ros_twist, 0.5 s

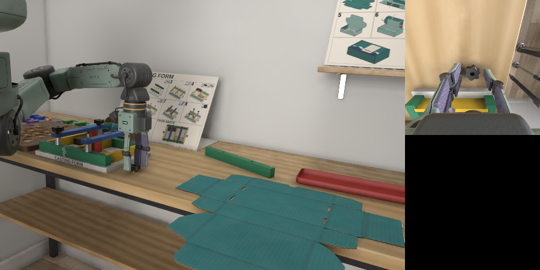R 531 -168 879, 0 0 -100, -100 1 0, 48. Base. Camera -202 -747 1173, 87 44 -22, 46 -89 6

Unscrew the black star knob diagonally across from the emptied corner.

twist: {linear: {x: 0.051, y: 0.100, z: 0.158}, angular: {x: -0.01, y: 0.00, z: -0.57}}
gripper: {position: 0.048}
cmd_vel: {linear: {x: 0.000, y: 0.000}, angular: {z: 0.000}}
